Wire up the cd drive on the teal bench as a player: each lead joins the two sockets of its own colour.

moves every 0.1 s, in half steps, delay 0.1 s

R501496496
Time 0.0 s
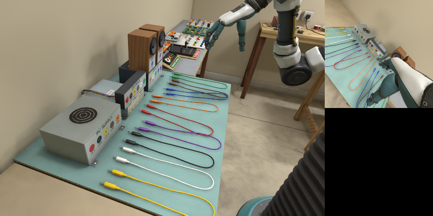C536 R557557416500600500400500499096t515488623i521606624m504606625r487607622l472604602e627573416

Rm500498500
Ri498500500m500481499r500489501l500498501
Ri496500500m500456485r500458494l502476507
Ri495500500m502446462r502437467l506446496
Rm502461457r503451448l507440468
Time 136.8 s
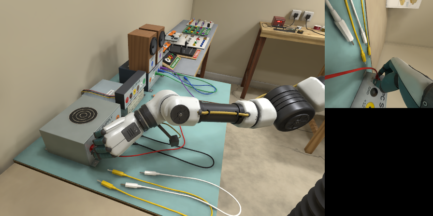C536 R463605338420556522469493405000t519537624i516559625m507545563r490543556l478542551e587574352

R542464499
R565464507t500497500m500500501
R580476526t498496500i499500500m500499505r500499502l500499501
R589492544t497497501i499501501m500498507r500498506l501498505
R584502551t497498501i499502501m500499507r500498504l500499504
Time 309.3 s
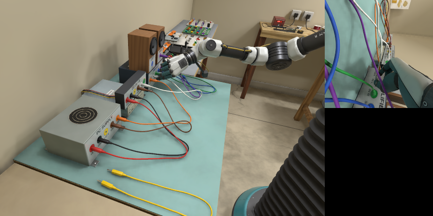C536 R503605446420556523468493405000t515537624i516556625m506544566r490541558l479540553e627573448

R484492505m500500497r499501498
R484494503
R485494501
R488494504
R489492507
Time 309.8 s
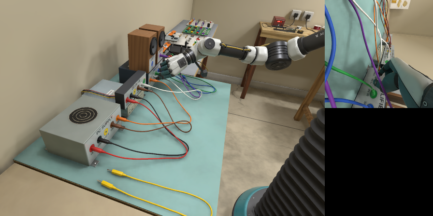C536 R502604446420556522468492405000t517537624i516556625m507544563r490542556l478541551e625573447

R489494507
R489496509
R487500506
R488500504
R486498504
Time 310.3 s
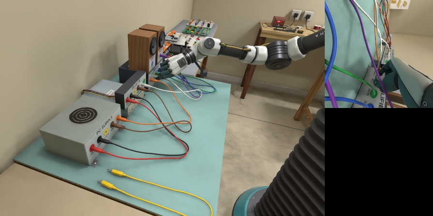C536 R502605447420556522469492405000t518537624i516556625m507544563r490542556l478541551e625572447

R486494504
hold
hold
R488494504i506470484m500501500r500501499l500501500
Rt502531485i507469483
R487494502
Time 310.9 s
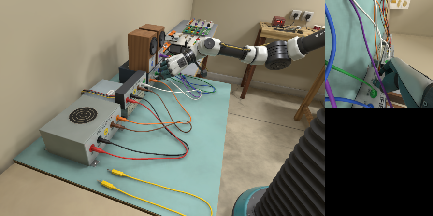C536 R502604447420556522469492405000t518537624i516556625m507545563r490542556l478542551e624572447

R485494499
R487492502
R487490506
R489492509
R491496509
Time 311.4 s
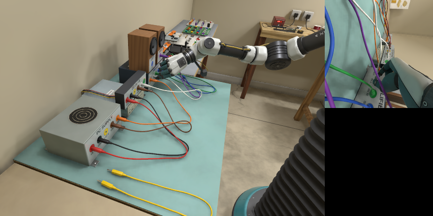C536 R502604447420556522469492405000t519536624i516556625m507545563r490543556l478542551e624572447

R492500506
R491502501
R490498499
R490494499
R489492501
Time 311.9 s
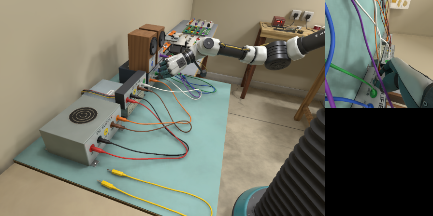C536 R501604447420556522468492405000t519536624i516556625m507545563r490543556l478542551e624572446

R492490504
R494492506
R493498508t500532484
R492500506
R491500501
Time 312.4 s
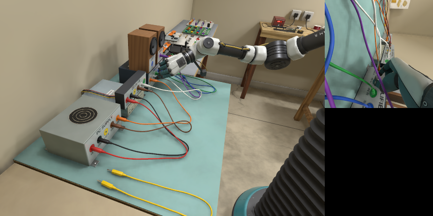C536 R501604447420556522469492405000t518536624i516556625m507545563r490543556l478542551e624572447

R491498501
R491494501
hold
hold
R497496501t500525489i505476489
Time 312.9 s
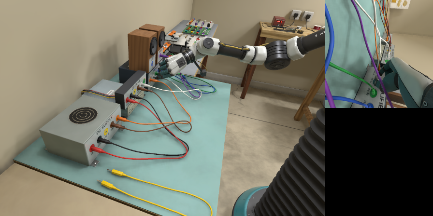C536 R501604447420556522468492405000t518536624i516556625m507545563r490543556l478542551e624572446

R503494499t500509497i502492497
R508484496t500499500i500501500
R515470494t500497500i499503500
R525450496502506501500t500496500i499504500
R534442501502514501500t499495500i499505500m500498503r500500503l501498502
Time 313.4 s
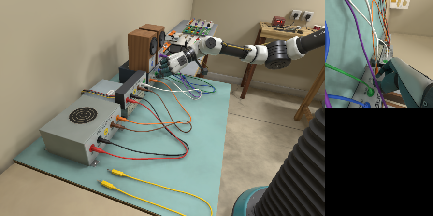C536 R503601447420556523468493406003t518534624i516558625m507545563r490543556l478542551e626572448

R534446507500524500500t498497500i499504500m500499503r500499503l500499503
R528452511500532500500t498499500m500499507r500498507l501498506
R522460511500536500500t498500500m500500505r500499503l500499504
R520464511500538500500r500500502l500500502
R520468511500538500500m500500502r500500502l500500502
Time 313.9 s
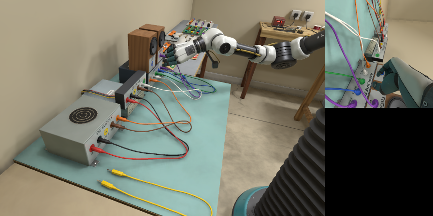C536 R510589450429556542446493416008t516530624i515563625m507543570r490541562l478539556e635574453

R522470511500538500500m500500502
R523476514500536500500m499500502r500500502
R524480516502538501500m499500502r500500502l501500501
R524482516502538501500m500500502l501500501
R524484516501538503500m500500502
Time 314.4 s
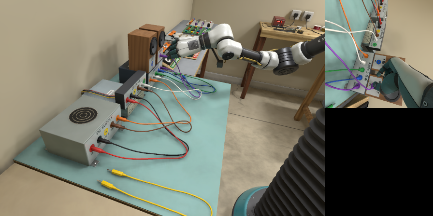C536 R516583455447556563421493439008t515530624i515563625m506543573r490541565l479539559e636578448

R523486518502536501500r500499501l500500501
R525490519500536500500
R527494520500538500500
R529498520500538500500
R528500522502536501500
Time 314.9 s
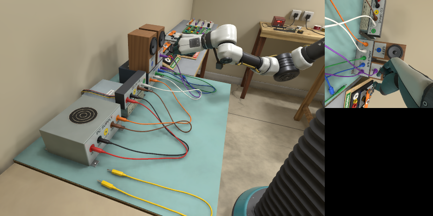C536 R523582461470556577405493469008t515530624i515563625m506543574r490540566l478539560e634582440

R530504525503536499500
R533516528501534498500
R534526526500530500500
R528548522500520500500
R522562516
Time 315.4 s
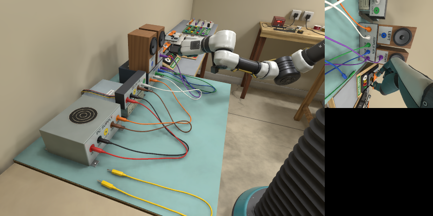C536 R532586468494556583400493497008t515530624i515563625m506543574r490540566l478539560e633584436

R514556509
R506538502
R501518496
R501506496
hold
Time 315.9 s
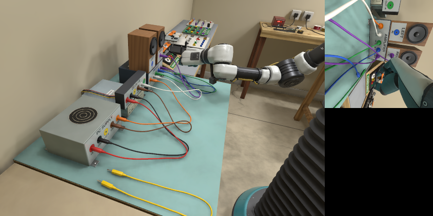C536 R534598470495556583400493499008t515530624i515563625m506543574r490540566l478539560e637586436

hold
hold
R502508501500496500500
R504520501498490499500
R506534502494482500500
R506540502491478501500
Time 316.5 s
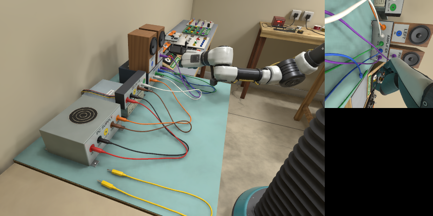C536 R534601470491557582400494494008t515530624i515563625m506543574r490540566l478539560e639587437

R505550504494484500500
R503556503498490499500
R502550501
R503532499
R503514499
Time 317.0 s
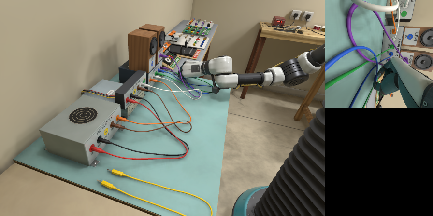C536 R534615471483560578402494484008t515530624i515563625m506543574r490540566l478539560e645587440

hold
hold
Rt503499501
Rt503504500i501496500
hold
Rt503505500i501495500
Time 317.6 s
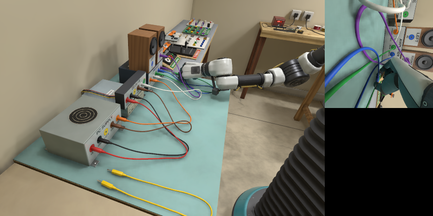C536 R534616471483560578402493484006t512531624i515562625m506543574r490540566l478539560e645587439

Rt502504500i500494500
Rt502504500
Rt502505500i501494500
Rt502506498i501492497l500500499
Rt503513496i503485495m500500497r500500497l500500497
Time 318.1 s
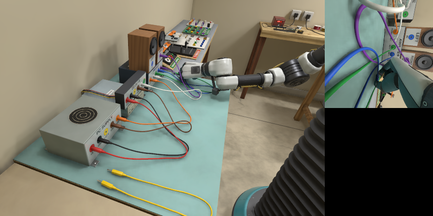C536 R534615471483560578402493484001t513535625i516559627m506543574r490540566l478539560e645587439

Rt504519494i504479492l501500497
Rm500500497r500500497
R503504499498500499500t503517494m500500497r500500497l501501498
Rm500500497l501501498
Rm500500497r500500497l500500498
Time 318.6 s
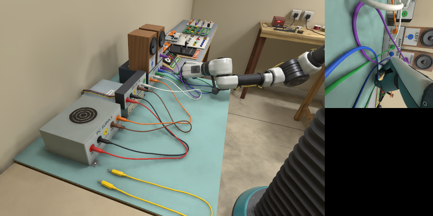C536 R534615471482559579402492483000t513537624i519557627m506543570r490540562l479540556e645587439

Rm500500497r500500497l500500498
R503506497
R505496491m500500497r500501498l500501498
R506484487
R507466485
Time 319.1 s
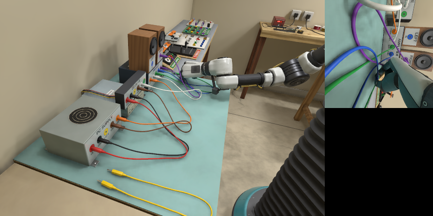C536 R534615471482560578402492483000t513538624i519557627m506543566r490540558l479540553e645587439

R504448487t504514495i499483493m500501498r500501499l500501498
R503448491503500499500t504509498i498488496
R502456494t504508498i499490497m500501499r499501499l500500499
R503474497m500500501r499502499l500500501
Rr500501500
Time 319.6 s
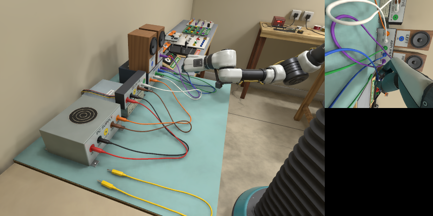C536 R535605468483559579402493483000t513535625i516557627m506544563r490541557l478542551e645586441

R503496499
hold
R503494499
R504484499500494500500
R506470502500488500500
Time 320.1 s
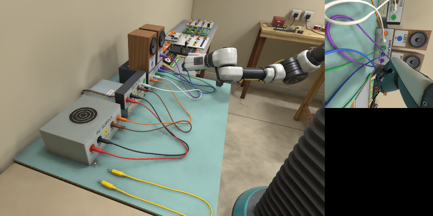C536 R535604468483559579402494483000t513535625i516557627m506544564r490542557l478542552e645586442

R508454503501480503500
R506444502501474503500
R504442499499470502500
R501444496500466500500
R497452491502466501500
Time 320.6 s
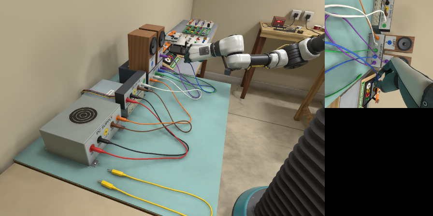C536 R535592469465559573408492462000t514535625i516557627m506544564r490542557l478542552e650576458

R490460486502468501500t502510497
R483468482500468500500
R480474477500468500500
R475480473500466500500i502489496
R472486472499464502500
